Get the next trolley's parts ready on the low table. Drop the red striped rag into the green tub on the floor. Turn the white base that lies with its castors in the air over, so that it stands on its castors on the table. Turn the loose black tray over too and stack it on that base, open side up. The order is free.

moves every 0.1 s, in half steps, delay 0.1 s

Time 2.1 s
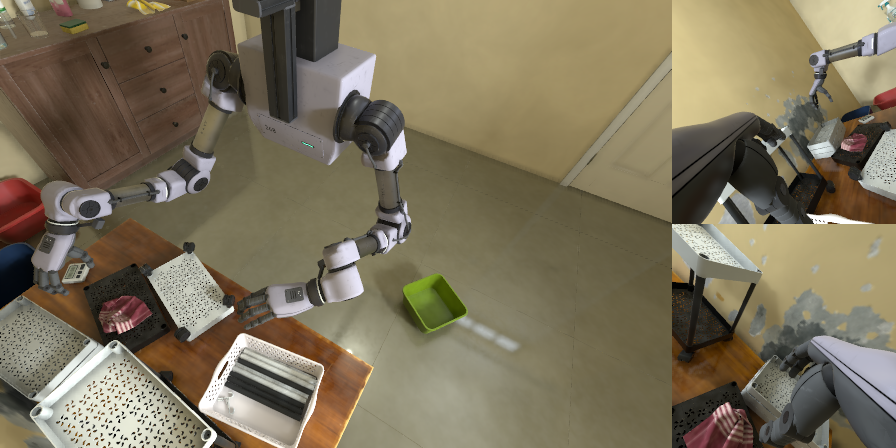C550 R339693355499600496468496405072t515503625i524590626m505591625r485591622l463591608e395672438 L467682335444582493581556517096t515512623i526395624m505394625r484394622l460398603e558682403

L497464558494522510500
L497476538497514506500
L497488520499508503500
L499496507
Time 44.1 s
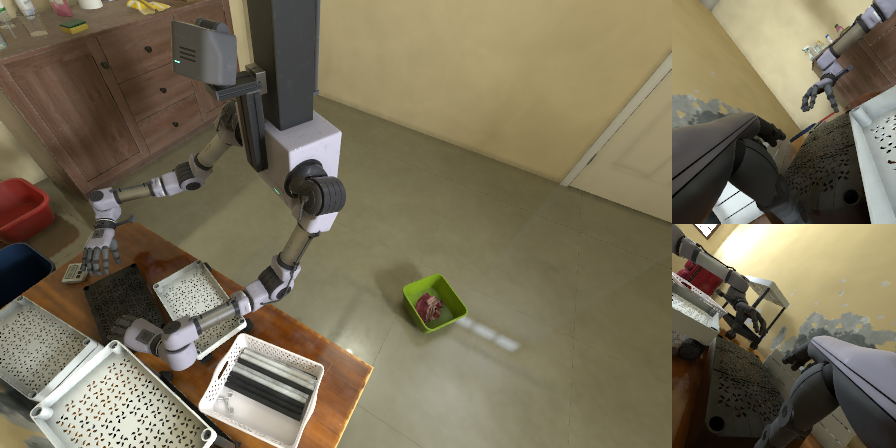C550 R315752398513579440516438423096t515488623i526606624m505606625r484606622l461601604e373708477 L363752342443579524573562470096t515512623i526395624m505394625r484394622l460398603e467721373

R508538489 L490538512
R510526485 L489524513
R512514485 L488512515
R513504486 L488504515
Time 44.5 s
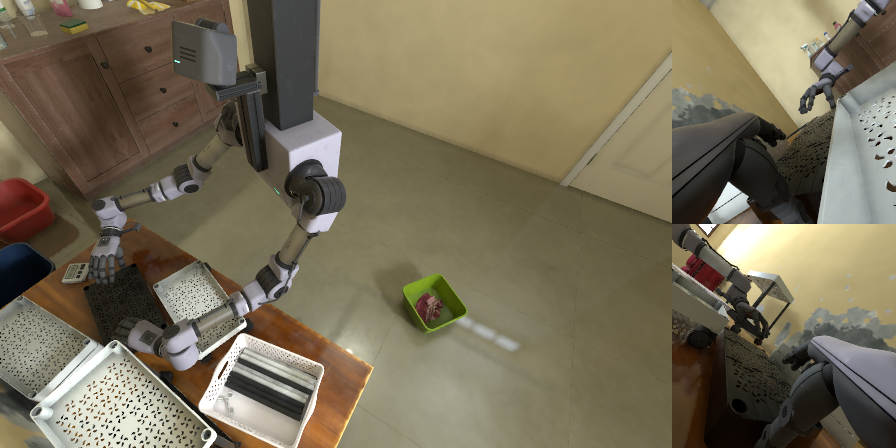C550 R317759396513579440516438423096t515488623i526606624m505606625r484606622l461601604e373708472 L360759344443579524573562470096t515512623i526395624m505394625r484394622l460398603e465720373

R511500490 L491500514
R508496494498500501500 L496496509498500501500
R507486496494500506500 L501488506495500507500
R509474500490500512500 L506474506490498512500t501496501
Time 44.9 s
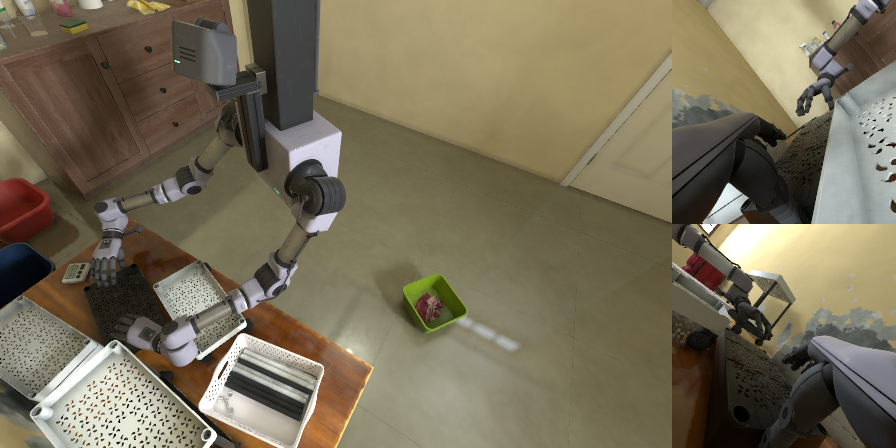C550 R319758394512579439517438423096t514484622i526606624m505606625r484606622l461601604e375709472 L359759346442579522572562469096t514516622i526395624m505394625r484394622l460398603e464720375

R512462505484500517500t502505502 L511460508485498519500t501495502
R515452508478500523500t502506502 L512450510481500524500t502494502
R517444507476500526500t502506502 L514444509478500527500t502494502
R516440505475500529500t502507502 L514440509477500530500t502494502
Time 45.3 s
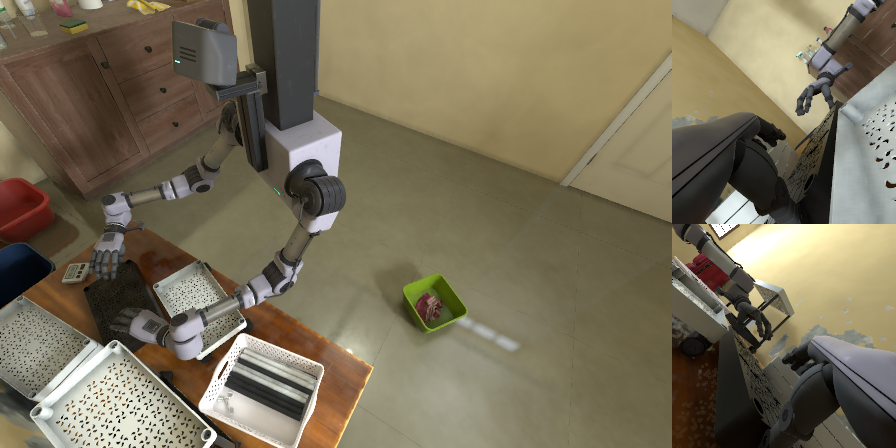C550 R321749395501572430527433431096t514485622i526606624m505606625r484606622l461601604e380714480 L361749347432572513563567462096t514515622i526395624m505394625r484394622l460398603e469723379

R517444502476500526500 L514444506477500530500t502493502
R516448501476500526500t502507502 L514446504477500530500
R515448499474500527500t503507503 L514448501477502530500t503492503
R515452499474500527500t503508503 L513450500477502530500
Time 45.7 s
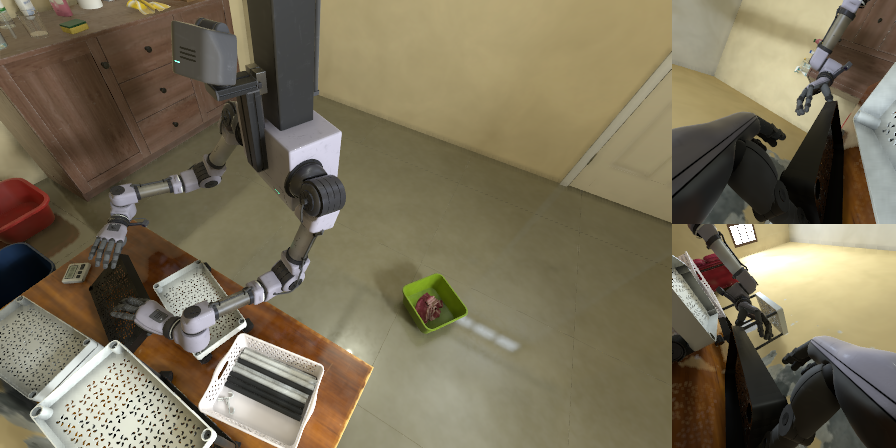C550 R324737395487557419542429443096t514485622i526606624m505606625r484606622l461601604e384716490 L364737347418557501549571449096t514514622i526395624m505394625r484394622l460398603e476726383

R514452497474500527500t503508503 L514450497477500530500t503492503
R514452497474500527500t502509503 L514450497478500532500
R513452495474498527500 L513454500477500530500t503492503
R513452495474498527500t502508503 L512450498477500530500
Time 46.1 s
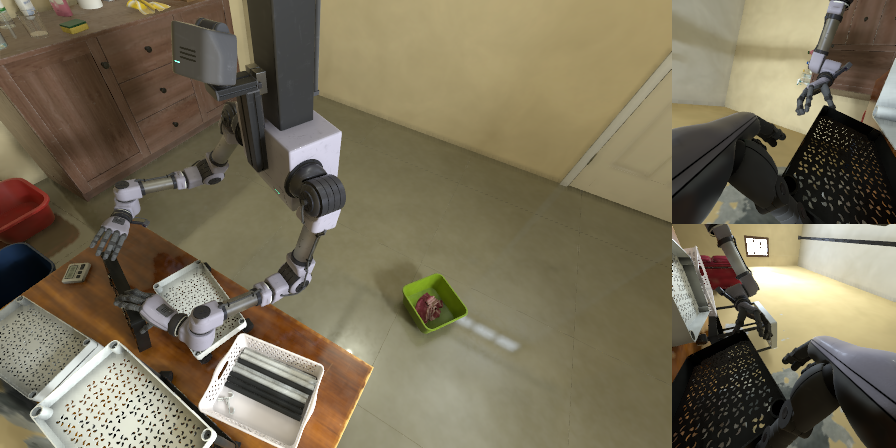C550 R327726395477539411556430455096t515487623i526606624m505606625r484606622l461601604e386717495 L367726346408538493534570437096t515513623i526395624m505394625r484394622l460398603e481727382

R513448495474500527500 L512446498477502530500
R513448495475500529500 L512446498477502530500t502491503
R513446495475498529500t503508503 L511446499477502530500
R513446495474498527500 L511448499477502530500
